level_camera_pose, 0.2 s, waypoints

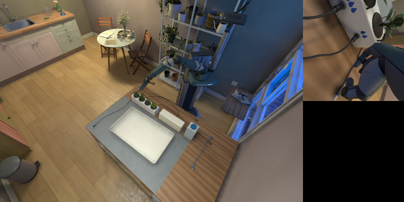R -93 1269 1239, -15 87 48, -68 26 -68, 18, tips 17 24 107, 17 70 107, 7 44 74. Base. Camera 2159, 1 77 63, 100 -2 0
R477817560485587548432526432018t500500500i500500500m500500500 B500500500

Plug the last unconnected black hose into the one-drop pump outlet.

R477818562491590543423521440018t499499500m500500499
